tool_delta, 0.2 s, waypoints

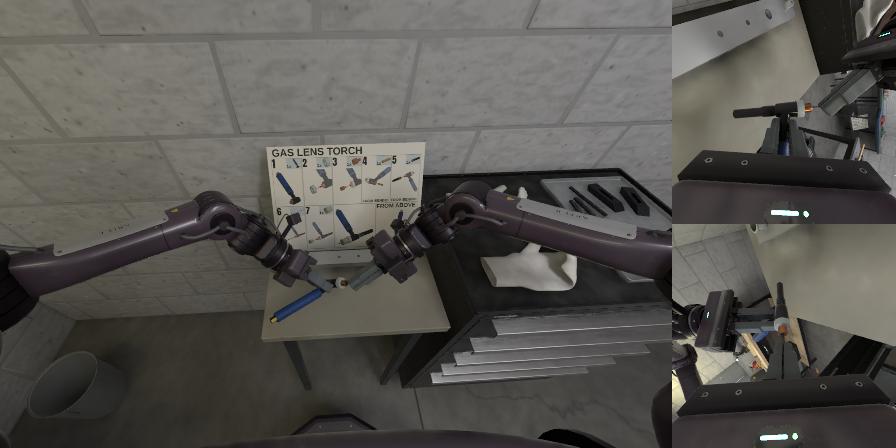R 43 514 280, -76 56 -32, 63 76 -17, 1. L -26 547 290, 70 69 -17, 56 -68 -47, 13. Base. Camera 651, 0 75 66, 100 0 0

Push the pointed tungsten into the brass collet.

R514501514500501500499 L500500500500500500488 B500500500
